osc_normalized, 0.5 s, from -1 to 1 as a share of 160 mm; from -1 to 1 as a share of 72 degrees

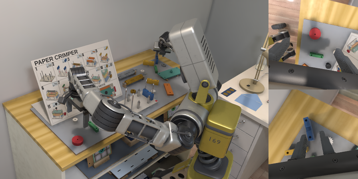R 462 -682 87, 25 -52 -82, -92 -40 -3, 32. L 486 222 169, 0 0 -100, 93 -36 0, 110. Base. Camera -97 1053 1016, 31 -77 -56, -89 -44 10

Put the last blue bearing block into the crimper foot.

[0.135, -0.153, -0.064, -0.036, 0.007, 0.031, 0.42, 0.000, 0.000, 0.000, 0.000, 0.000, 0.000, -1.00, 0.000, 0.000, 0.000]
